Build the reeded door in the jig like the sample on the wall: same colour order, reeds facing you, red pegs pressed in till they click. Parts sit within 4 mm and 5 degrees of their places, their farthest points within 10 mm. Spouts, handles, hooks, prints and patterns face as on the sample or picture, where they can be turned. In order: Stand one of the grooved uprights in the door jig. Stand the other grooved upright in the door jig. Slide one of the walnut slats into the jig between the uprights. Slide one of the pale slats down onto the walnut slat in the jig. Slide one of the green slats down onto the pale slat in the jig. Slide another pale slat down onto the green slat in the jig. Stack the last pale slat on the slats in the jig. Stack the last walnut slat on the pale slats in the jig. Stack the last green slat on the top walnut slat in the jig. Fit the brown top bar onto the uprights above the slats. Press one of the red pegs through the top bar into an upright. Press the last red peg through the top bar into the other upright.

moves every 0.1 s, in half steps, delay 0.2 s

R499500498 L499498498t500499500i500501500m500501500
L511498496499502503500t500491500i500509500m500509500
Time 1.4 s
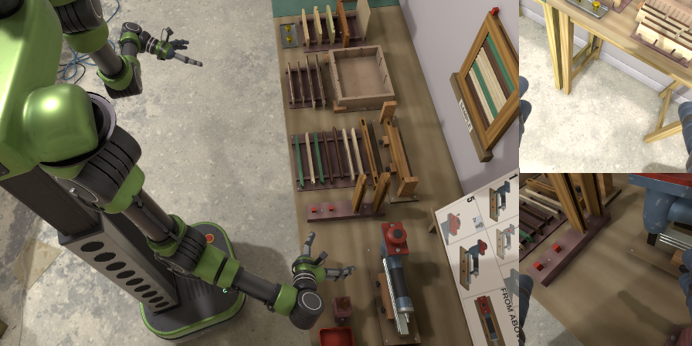C561 R529805355558556559568506427126t500425646i512574647m488574647e433750341 L410805560576557532548485413126t500575645i512426647m488426647e374748478

L530500492498506508500t500488500i500512500m500512500
L559500483495512516500t500489500i500511500m500511500
L587500475495516524500t500489500i500511500m500511500
L606496464496518530500t500489500i500511500m500511500
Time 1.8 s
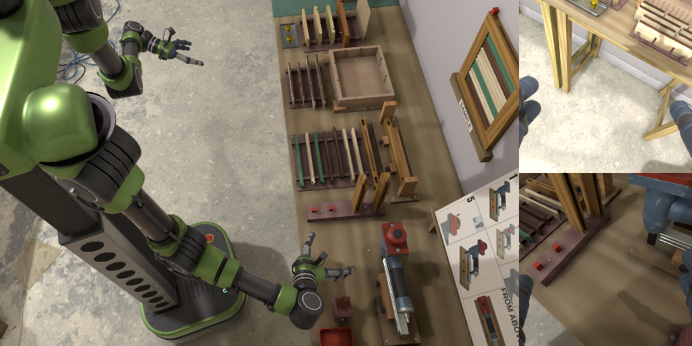C561 R529805355558556559568506427126t500425646i512574647m488574647e433750341 L413805560575559530547486413112t500565646i512436647m488436647e375748478

L615492457497518531500t500489500i500511500m500511500
L614488450499518530500t500489500i500511500m500511500
R496498497 L612484447500516530500t500489500i500511500m500511500
L608482440502516529500t500489500i500511500m500511500
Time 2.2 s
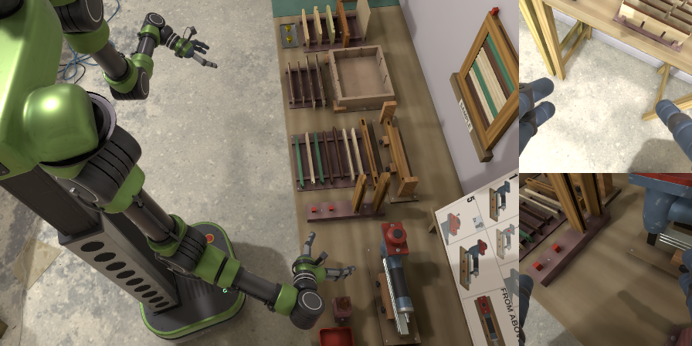C561 R529805355558556559568506427126t500425646i512574647m488574647e433750341 L430805555566572521540490409087t500553646i512449647m488449647e380749475

L606478436503514526500t500489500i500511500m500511500
L601474430506512524500t500489500i500512500m500512500
L599470427507510521500t500488500i500512500m500512500
L593468421508510518500t500488500i500512500m500512500
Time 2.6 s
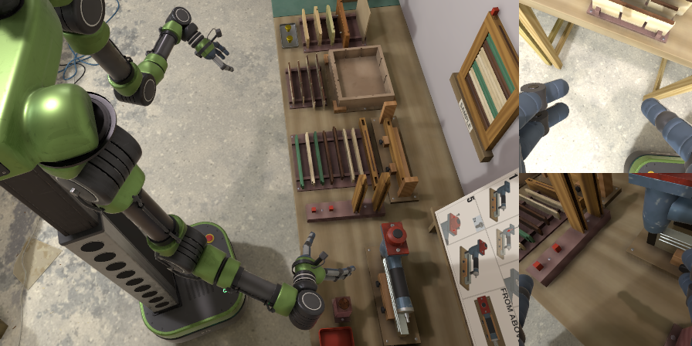C561 R529805355558556559568506427126t500425646i512574647m488574647e433750341 L448803545555582517533497406061t500539646i512462647m488462647e385750471

L590464418509508516500t500496499i500503499m500503499
L576466423510506513500t500488497i500510498m500510498
L559470433508506510500t500496499i500503499m500503499
L538478454t500489497i500508498m500508498
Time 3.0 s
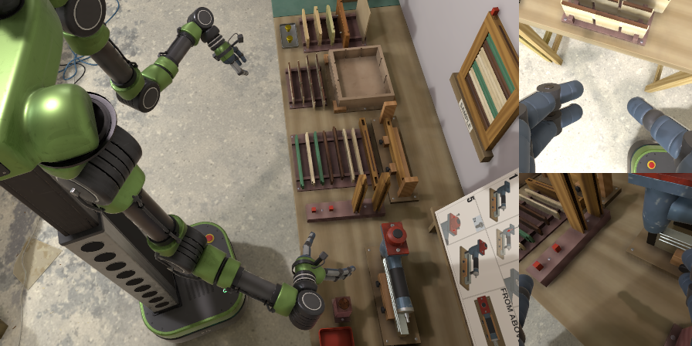C561 R529805355558556559568506427126t500425646i512574647m488574647e433750341 L464798533546587518528505404039t500528645i512472646m488472646e387750467

Lt500502501i500500501m500500501
R498498501 Lt500497500i500503500m500503500
L499498498t500504502i500498501m500498501
Lt500503501
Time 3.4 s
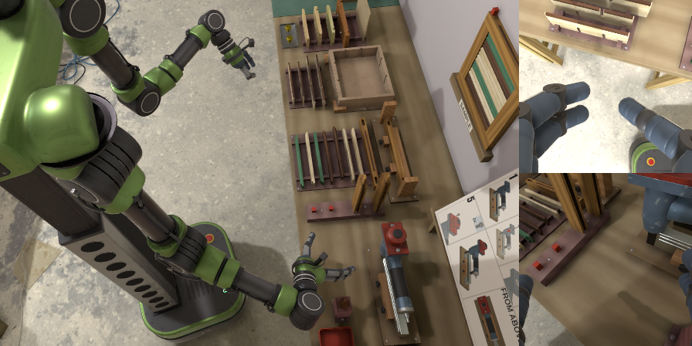C561 R529805355558556559568506427126t500425646i512574647m488574647e432750341 L470795526543588520526509404026t500521644i512478646m488478646e388750464

hold
hold
hold
hold
hold
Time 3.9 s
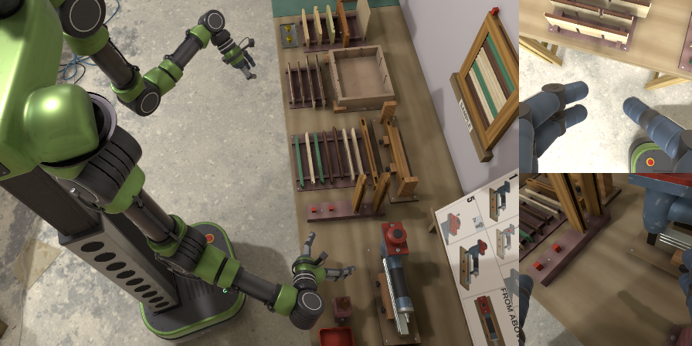C561 R529805355558556559568506427126t500425646i512574647m488574647e433750341 L470795526544588519526508404031t500524645i512477646m488477646e388750464

L496498500
B500503496
B500508489
B499514480
B499519472
L496500505500500500500 B499524465
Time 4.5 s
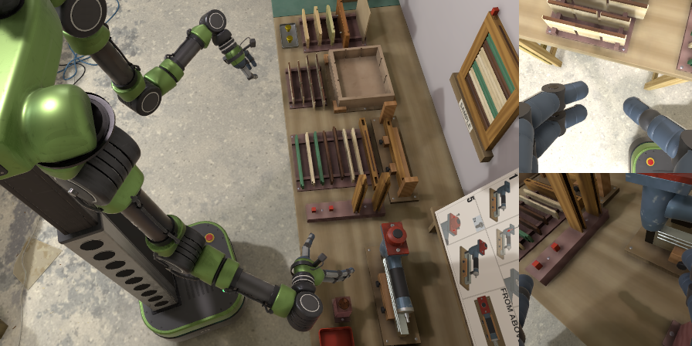C561 R528805353559556558567506426126t500425646i512574647m488574647e431750342 L472794525544588519524509403031t500525645i512477646m488477646e388750465

L497500504 B500529458
B499534451
B500538444
B500542438
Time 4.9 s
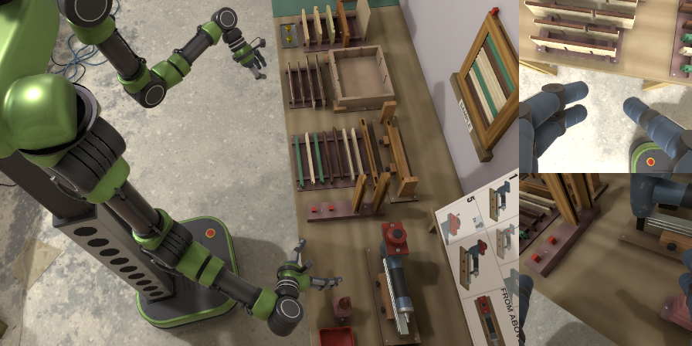C561 R519805348565556551559506419126t500425646i512574647m488574647e423750346 L482794525546588514513509401031t500525645i512477646m488477646e392750473

B500546432
B500550427
B501553422
B501556419
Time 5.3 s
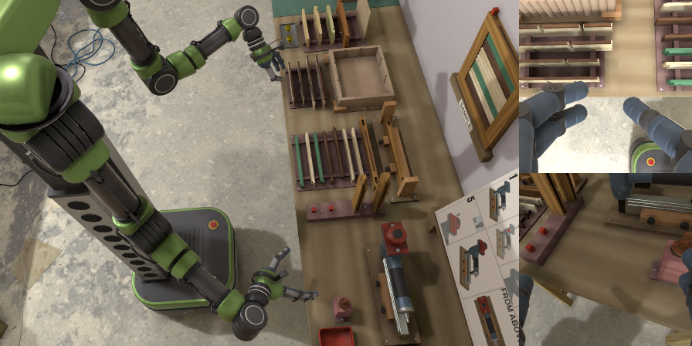C561 R503805340573556539543506410126t500425646i512574647m488574647e409750355 L498794520547588506495509400031t500525645i512477646m488477646e400750485

B501558416
B501559414
B501560412
B501561411
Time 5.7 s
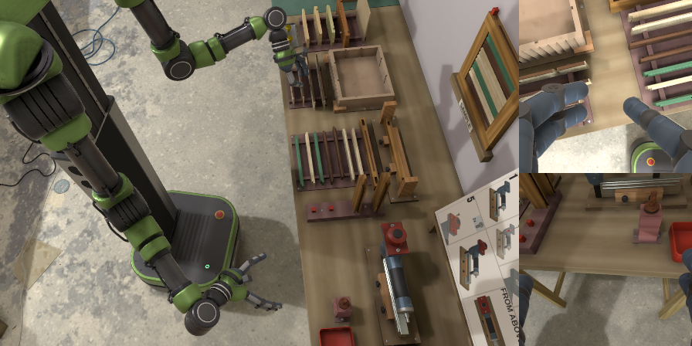C561 R481805335580556521522506403126t500425646i512574647m488574647e393750370 L518794512547588495473509404031t500525645i512477646m488477646e414750500

B501561410
B502561410
B501560412
B501559414
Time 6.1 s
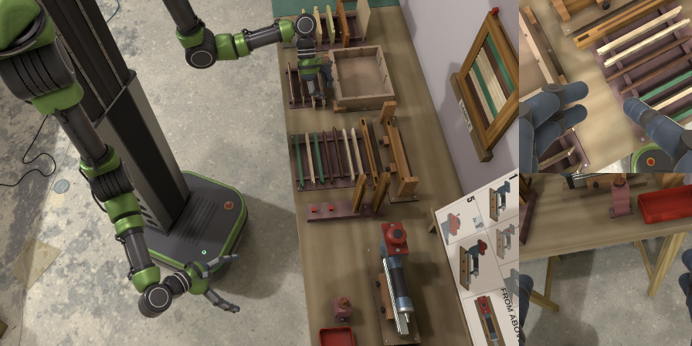C561 R456805335583556500496506400126t500425646i512574647m488574647e380750391 L536794497544588483449509414031t500525645i512477646m488477646e433750511

B501556417
B501554420
B501552424
B500549429
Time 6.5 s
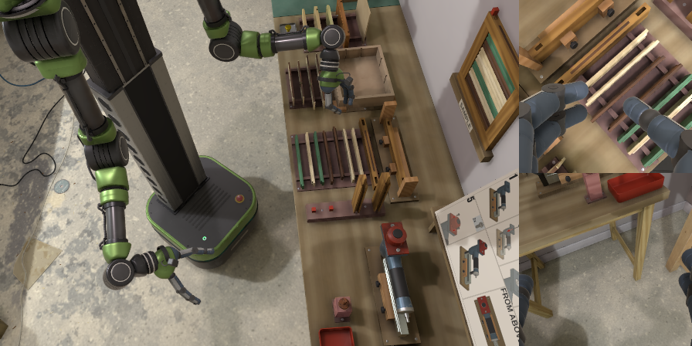C561 R433805341580556480472506404126t500425646i512574647m488574647e373750414 L550794479539588473430509429031t500525645i512477646m488477646e453750518

B500545434
B500541440
B500537446
B499532453
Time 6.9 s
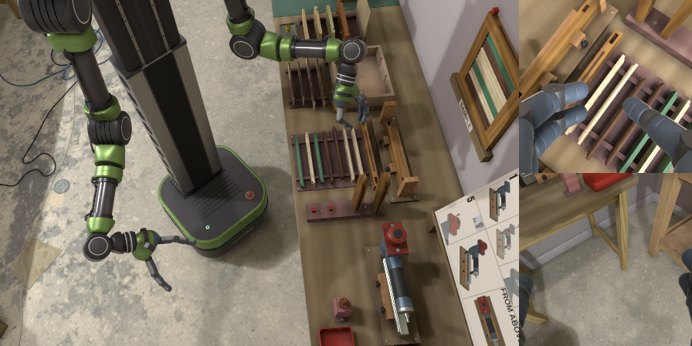C561 R416805350575556465454506411126t500425646i512574647m488574647e371750434 L558795462533588465417509444031t500525645i512477646m488477646e471750519

B499527460
B499522468
B499517475
B499511483
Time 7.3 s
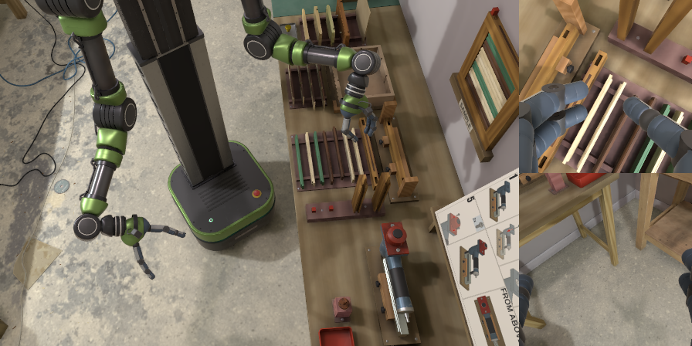C561 R406805358570556455443505418126t500425646i512574647m488574647e373750448 L561795450528588461411509455031t500525645i512477646m488477646e483750518

B500506491
hold
hold
hold
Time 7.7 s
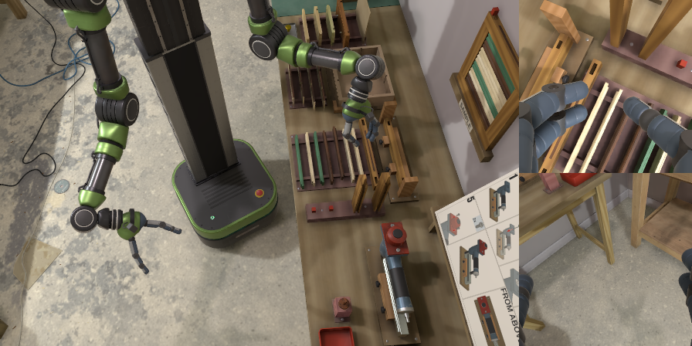C561 R403805361568556452439505421126t500425646i512574647m488574647e374750453 L562795446526588460409509459031t500525645i512477646m488477646e487750517

hold
hold
hold
L506500494501502502500
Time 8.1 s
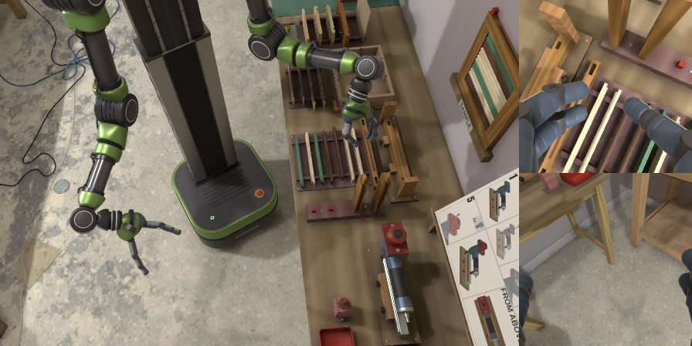C561 R402805360568556453440506421126t500425646i512574647m488574647e374750453 L561794446526588460409509459031t500525645i512477646m488477646e487750517

L511500483505506504500
L523504460512512509500
L535506439518516513500
L550506424524520519500
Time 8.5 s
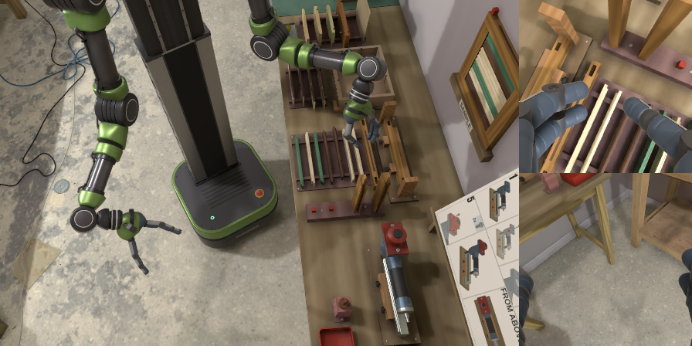C561 R402805360568556452440506421126t500425646i512574647m488574647e374750453 L563795445524589461408508461031t500525645i512477646m488477646e489750516

L553502418528524521500
L550500417524528519500
L539498419518528513500
L527500433510524506500
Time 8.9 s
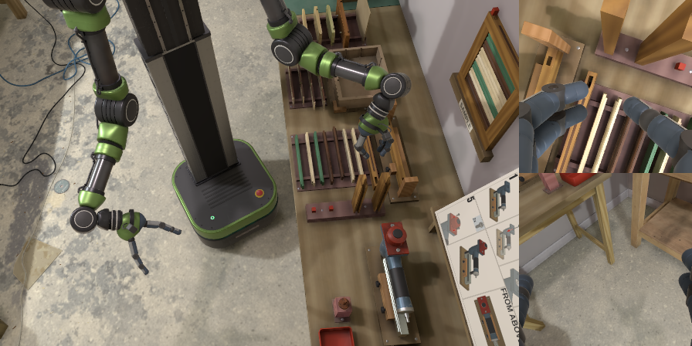C561 R403805360568556452439506421126t500425646i512574647m488574647e374750453 L570796433511595471404503472031t500525645i512477646m488477646e506744504

L514500451504518503500
hold
L500498491
hold
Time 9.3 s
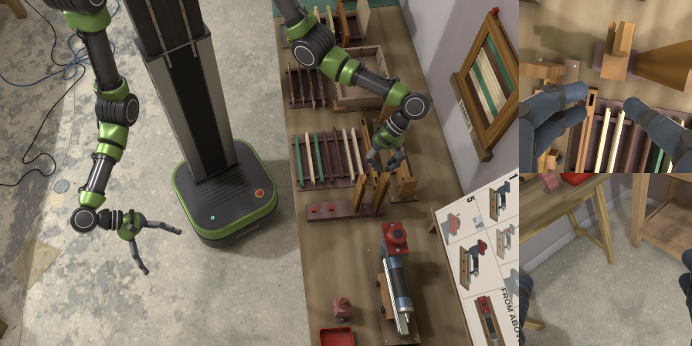C561 R403805360568556452440506421126t500425646i512574647m488574647e374750453 L575797422503597476401500486031t500525645i512477646m488477646e521732490

L500498500500500500500
hold
hold
hold
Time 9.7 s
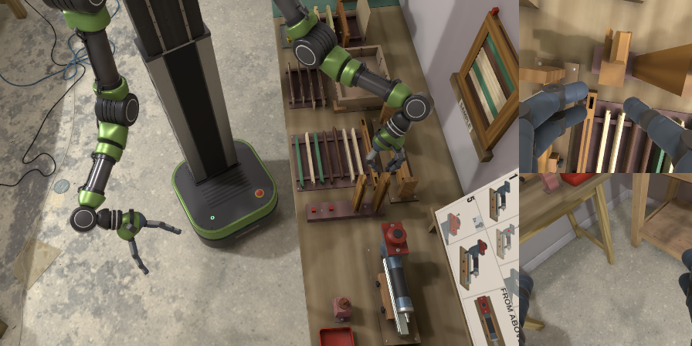C561 R403805360568556452440506421126t500425646i512574647m488574647e374750453 L575796421503597476401500487031t500525645i512477646m488477646e522731488

L498500492500504500500
L498504480500506500500
L498508464500510500500
L500512454500512500500
